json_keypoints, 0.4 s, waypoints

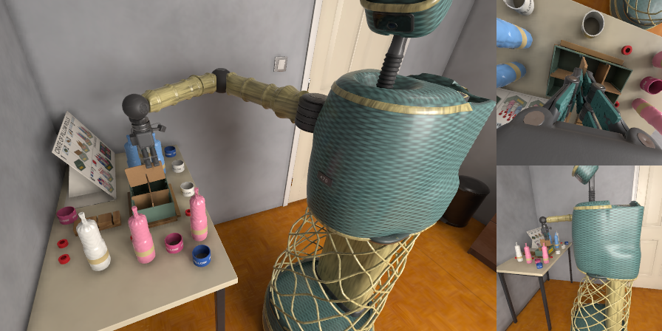R 626 -495 185, -8 1 -100, 9 100 1, 3. Base. Camera 743 433 737, -44 -72 -54, -87 49 5
{"arm": {"points": [635.6, -496.5, 304.7, 624.8, -506.4, 185.1, 626.8, -483.2, 185.2]}, "base": [0.0, 0.0, 0.000]}

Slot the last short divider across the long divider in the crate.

{"arm": {"points": [626.6, -494.2, 265.1, 622.3, -503.2, 145.1, 624.0, -483.3, 145.2]}}
